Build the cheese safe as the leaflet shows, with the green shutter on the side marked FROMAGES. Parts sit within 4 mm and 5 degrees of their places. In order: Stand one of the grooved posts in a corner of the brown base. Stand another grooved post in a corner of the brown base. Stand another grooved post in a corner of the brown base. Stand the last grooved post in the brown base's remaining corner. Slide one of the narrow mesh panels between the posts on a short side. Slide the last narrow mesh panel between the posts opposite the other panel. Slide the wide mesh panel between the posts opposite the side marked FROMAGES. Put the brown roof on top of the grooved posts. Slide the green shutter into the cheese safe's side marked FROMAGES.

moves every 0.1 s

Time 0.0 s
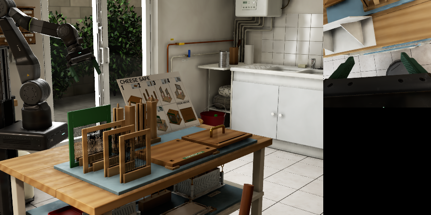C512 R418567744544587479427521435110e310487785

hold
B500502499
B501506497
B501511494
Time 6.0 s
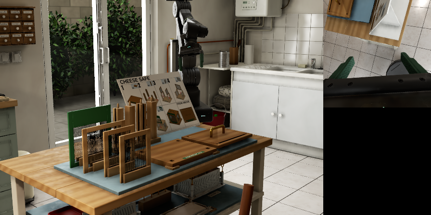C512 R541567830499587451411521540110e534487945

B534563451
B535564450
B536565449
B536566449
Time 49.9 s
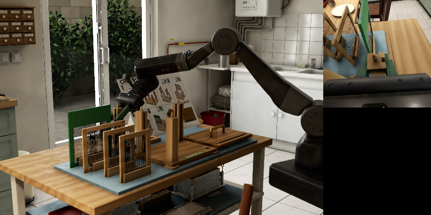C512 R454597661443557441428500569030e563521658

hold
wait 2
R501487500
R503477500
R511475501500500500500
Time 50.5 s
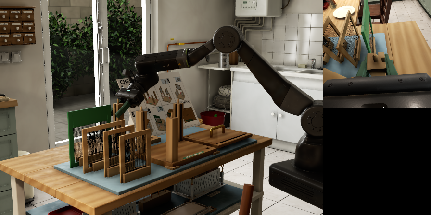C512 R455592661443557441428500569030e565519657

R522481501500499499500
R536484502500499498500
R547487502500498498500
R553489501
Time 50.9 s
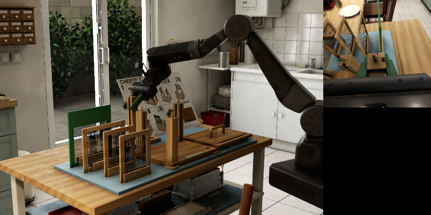C512 R471586662445558440427502568030e574509657

R554491499501498499500
R554493497
R554495495
R554496494
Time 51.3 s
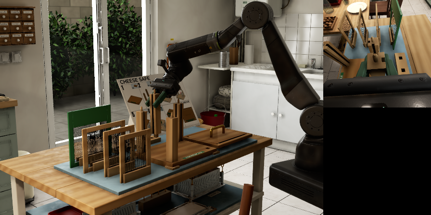C512 R493583660446559440426501567030e590498654

R554496493500499501500
R554497493500500501500
R554499493
R554500493500500501500
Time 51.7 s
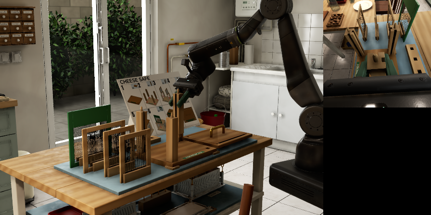C512 R516583657445558440426500568030e605489650

R554500493499501501500
R553502493
R550504493500501500500
R539507495
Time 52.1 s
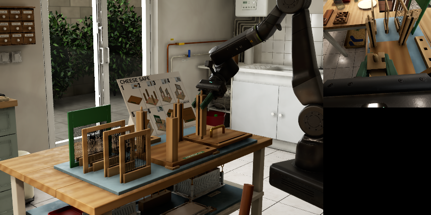C512 R535584655443557441428500569030e619484645

R527510496500500500500
R514513498500500500500
R505512499
R500507500
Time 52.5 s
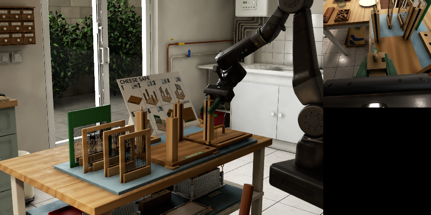C512 R542589654443557441428500569030e621484645

R500502500
hold
hold
R501505500
R500510500
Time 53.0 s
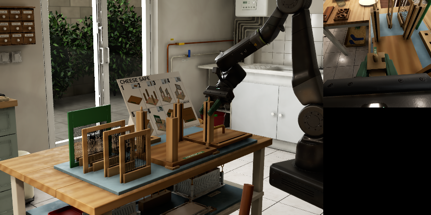C512 R542590654443557441428500569030e620484646

R500512500
R501512500
R501512500
R501511500
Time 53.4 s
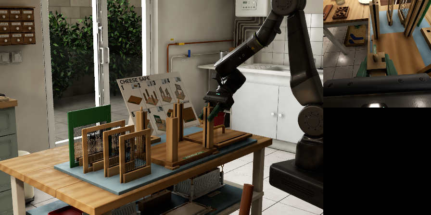C512 R542596654443557441428500569030e616486649

R501507500
hold
hold
R500501500500500500520
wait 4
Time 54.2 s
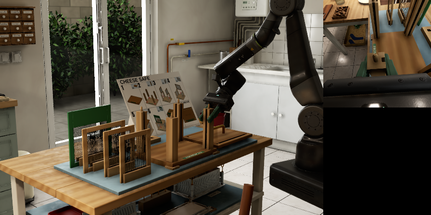C512 R542597654443557441428500569030e614487650

hold
hold
hold
R501500499
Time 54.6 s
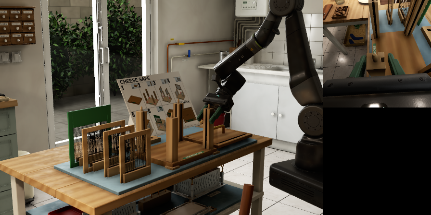C512 R542597654443557441428500569050e614487650

hold
R503496502
R506489505
R509484508
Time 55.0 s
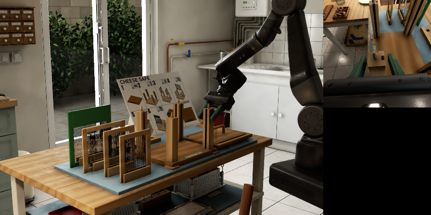C512 R543595655443557441428500569050e616486650

R510481509
R505481505500499499486
R498480496499498497500
R486481483499497495500
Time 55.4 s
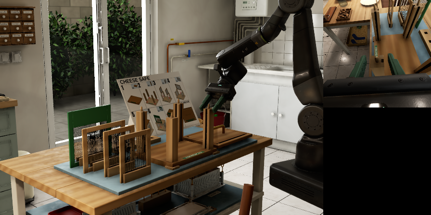C512 R545587657445558440427502568050e621484646

R475481472501497493500
R467483464502497492500
R464487461503498493500
R463491460503499495500
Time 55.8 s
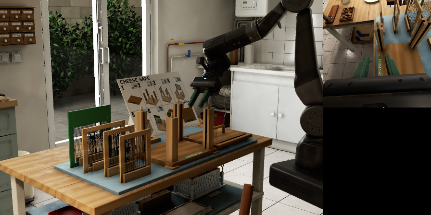C512 R530580641455566440425509565036e620483639

R463495460503499497500
R462497460503500498500
R461499460503501499500
R461501460502501500500
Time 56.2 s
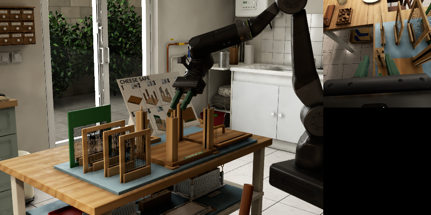C512 R513579623458570443425508566036e613485634

R461503461502501501500
R460505462501502503500
R460506462500502504500
R460507463499502505500
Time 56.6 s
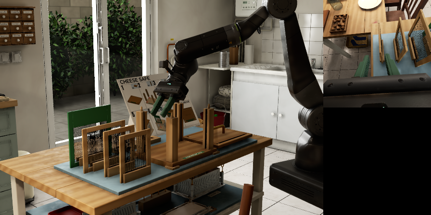C512 R495582606454569444426505567036e602489629

R461508464499502506500
R466507469499502506500
R474505476499502506500
R485503486499502504500
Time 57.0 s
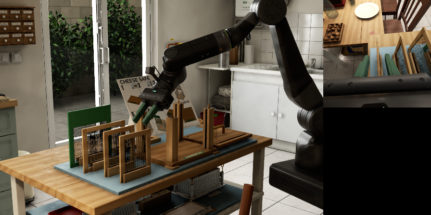C512 R481584594448565445428500569036e591494624

R494501495
hold
hold
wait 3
R501500502
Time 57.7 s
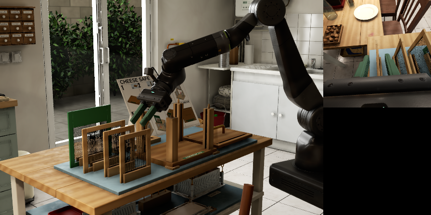C512 R480585593447564445428500570036e590494623

hold
hold
hold
R495507494
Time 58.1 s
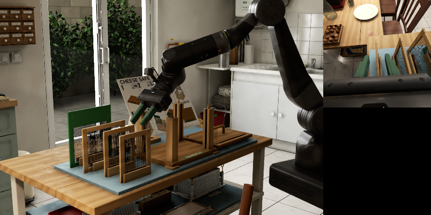C512 R480585593447564445428500570036e590494623

R489515487
R485520483
R485519483
R487516485
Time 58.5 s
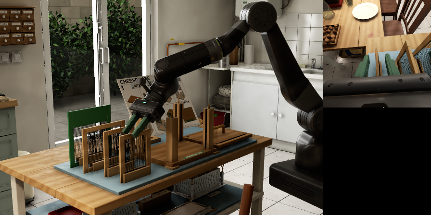C512 R474593586447565445428500569036e582499620

R490513488
R495507494
R499502498
hold
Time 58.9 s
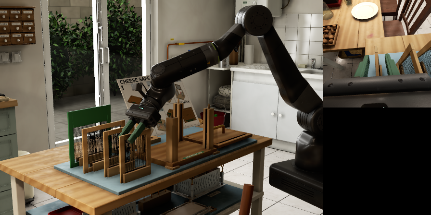C512 R471596584447565445428500570036e579502618

R501499500500500500464
hold
hold
hold
hold
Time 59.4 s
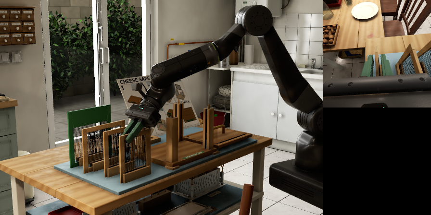C512 R471596584447565445428500570007e578502618

hold
hold
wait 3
R501491501
R501482501
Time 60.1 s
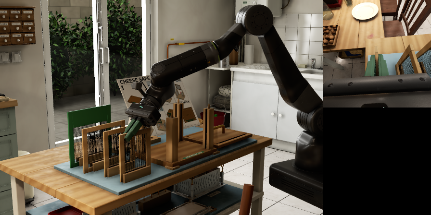C512 R471594584447565445428500570006e579502618

R501475501
R501474500499500501500
R502477502498503502500
R504481505496508504500
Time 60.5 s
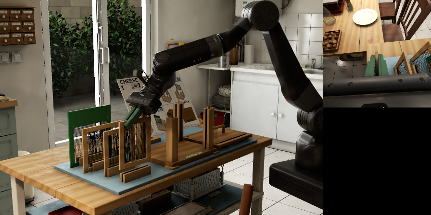C512 R471584584444562445430500572006e584498619

R507484508495512506500
R509484511494515508500
R512483512493516509500
R514483512494516509500
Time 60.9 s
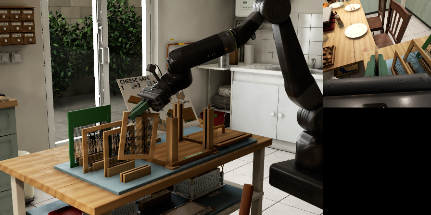C512 R475577589426550455448500585006e594493620

R514482513495517508500
R515482514496517508500
R515481515496518507500
R514480515497518505500
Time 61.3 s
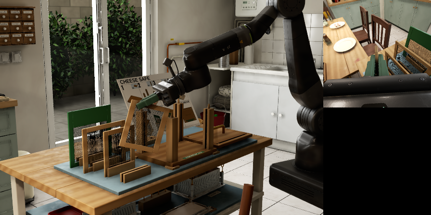C512 R481569595412539474472501596006e605488621

R512483512497514504500e519494504
R509486510498511502500e513496508
R506487510498510501500e511496506
R506485510498511500500
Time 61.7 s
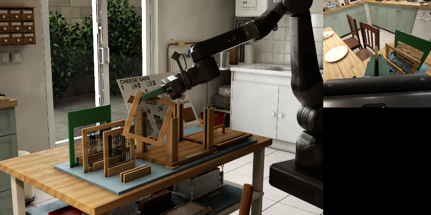C512 R485564599407536488489504599006e612485623

R507481514498514500500
R507477520497517499500
R505477524497518497500
R503478526497518495500
